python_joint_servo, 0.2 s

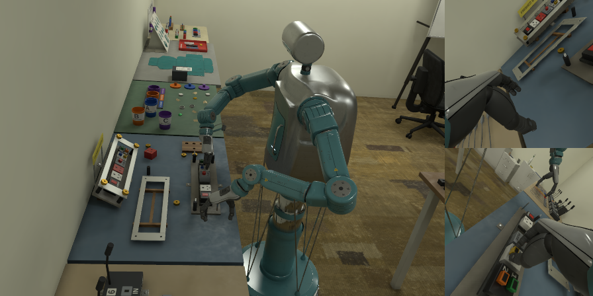R joints 60 40 -84 100 83 -45 -39, 398 -81 60, 1 2 -100, 2 100 2, 4, tips 16 34 124, 16 61 125, 6 45 62. L joints -16 67 0 129 35 -58 43, 381 359 122, 0 0 -100, -100 1 0, 73, tips 15 -3 124, 21 -91 126, 4 -91 125. Torso joints 348. Base. Camera 528 1459 1023, -11 -87 -49, -99 7 9
right.servo_j([1.040, 0.707, -1.459, 1.745, 1.453, -0.791, -0.685])
right.gripper.move(0.004)
right.move_thumb(0.016, 0.034, 0.124)
right.move_index(0.016, 0.061, 0.125)
right.move_middle(0.006, 0.045, 0.062)
left.servo_j([-0.277, 1.163, -0.002, 2.259, 0.606, -1.011, 0.746])
left.gripper.move(0.073)
left.move_thumb(0.015, -0.003, 0.124)
left.move_index(0.021, -0.091, 0.126)
left.move_middle(0.004, -0.091, 0.125)
torso.move(0.348)
base.move(0.000, 0.000, 0.000)

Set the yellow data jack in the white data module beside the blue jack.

right.servo_j([1.040, 0.708, -1.458, 1.747, 1.451, -0.791, -0.683])
right.gripper.move(0.006)
right.move_thumb(0.016, 0.032, 0.125)
right.move_index(0.016, 0.064, 0.125)
left.move_thumb(0.016, -0.003, 0.124)
left.move_middle(0.004, -0.090, 0.125)
